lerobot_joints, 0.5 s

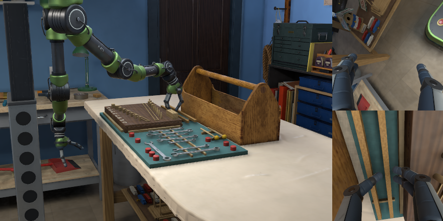R joints -31 46 44 -20 -60 -144, 686 108 1011, -7 0 -100, -100 -1 7, 22, tips 0 -20 145, 12 19 147, -12 19 147. L joints 88 -5 60 -3 -71 -63, 161 452 679, 54 2 -84, -74 -47 -49, 126, tips 0 75 145, 12 -74 147, -12 -74 147. Torso joints 768. Base. Camera -150 -1919 1528, 35 91 -23, 93 -36 0
{"right_j1.pos": -30.8, "right_j2.pos": 46.2, "right_j3.pos": 43.8, "right_j4.pos": -20.2, "right_j5.pos": -59.7, "right_j6.pos": -144.1, "right_grip.pos": 17, "right_thumb_x.pos": 0.0, "right_thumb_y.pos": -20.0, "right_thumb_z.pos": 145.4, "right_index_x.pos": 11.5, "right_index_y.pos": 19.1, "right_index_z.pos": 146.6, "right_middle_x.pos": -11.5, "right_middle_y.pos": 19.1, "right_middle_z.pos": 146.6, "left_j1.pos": 87.6, "left_j2.pos": -5.4, "left_j3.pos": 59.6, "left_j4.pos": -2.9, "left_j5.pos": -70.8, "left_j6.pos": -62.8, "left_grip.pos": 100, "left_thumb_x.pos": 0.0, "left_thumb_y.pos": 75.2, "left_thumb_z.pos": 145.4, "left_index_x.pos": 11.5, "left_index_y.pos": -74.1, "left_index_z.pos": 146.5, "left_middle_x.pos": -11.5, "left_middle_y.pos": -74.1, "left_middle_z.pos": 146.5, "t1.pos": 767.8, "forward.pos": 0.0, "left.pos": 0.0, "turn_left.pos": 0.0}

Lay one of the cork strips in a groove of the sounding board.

{"right_j1.pos": -30.8, "right_j2.pos": 46.7, "right_j3.pos": 40.5, "right_j4.pos": -20.8, "right_j5.pos": -56.9, "right_j6.pos": -142.9, "right_grip.pos": 18, "right_thumb_x.pos": 0.0, "right_thumb_y.pos": -20.0, "right_thumb_z.pos": 145.6, "right_index_x.pos": 11.5, "right_index_y.pos": 19.4, "right_index_z.pos": 146.7, "right_middle_x.pos": -11.5, "right_middle_y.pos": 19.4, "right_middle_z.pos": 146.7, "left_j1.pos": 87.6, "left_j2.pos": -5.4, "left_j3.pos": 59.6, "left_j4.pos": -2.9, "left_j5.pos": -70.8, "left_j6.pos": -62.9, "left_grip.pos": 100, "left_thumb_x.pos": 0.0, "left_thumb_y.pos": 75.2, "left_thumb_z.pos": 145.4, "left_index_x.pos": 11.5, "left_index_y.pos": -74.1, "left_index_z.pos": 146.5, "left_middle_x.pos": -11.5, "left_middle_y.pos": -74.1, "left_middle_z.pos": 146.5, "t1.pos": 767.8, "forward.pos": 0.2, "left.pos": -0.1, "turn_left.pos": 0.0}
